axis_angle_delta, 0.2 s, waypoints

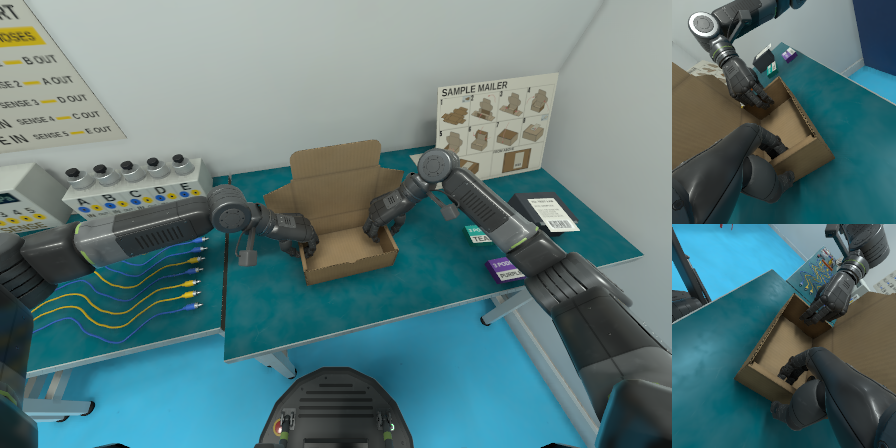R 485 -126 48, 3 -6 -100, -21 97 -7, 25, tips 15 27 125, 24 67 125, 6 67 125, -10 40 65, -21 39 60. L 430 85 47, 2 -5 -100, -29 96 -5, 5, tips 15 -36 123, 23 -56 124, 6 -56 124, -10 -43 55, -22 -42 51. Base. Head 0 47. Camera 111 2 572, 62 0 -79, 0 -100 0

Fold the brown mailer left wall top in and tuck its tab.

right position: -0.4 -0.3 -1.3; rotation: -0.43 0.90 0.04 1.9; gripper: 2.5; thumb: 0.0 0.0 0.0; index: 0.0 0.0 0.0; middle: 0.0 0.0 0.0; ring: -0.1 0.2 0.9; little: 0.0 0.0 0.0
left position: -0.1 0.1 -1.5; rotation: 0.94 0.33 0.00 4.3; gripper: 0.0; thumb: -0.2 -0.8 -0.3; index: -0.1 0.2 -0.1; middle: 0.0 0.3 -0.1; ring: 0.0 0.0 0.0; little: 0.0 0.0 0.0
